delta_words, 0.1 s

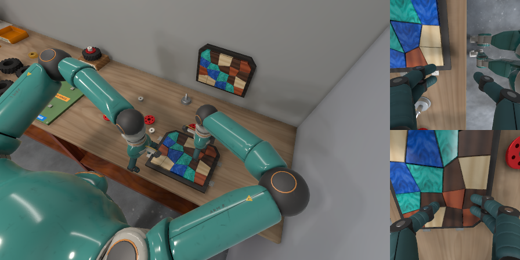R 68 676 372, -1 100 1, 40 0 92, 53, tips 0 -36 146, 12 35 147, -12 34 147. L -142 642 307, 1 100 0, -50 0 -87, 65, tips 0 41 146, 12 -40 147, -12 -40 147. Base. Camera 1610, 6 81 58, 100 -7 0

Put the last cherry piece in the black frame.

R right 9 up 25 away 5 open 6t500497500i500503500m500503500 L left 30 up 15 away 7 tipaway 0 open 6t500503500i500497500m500497500 B500500500
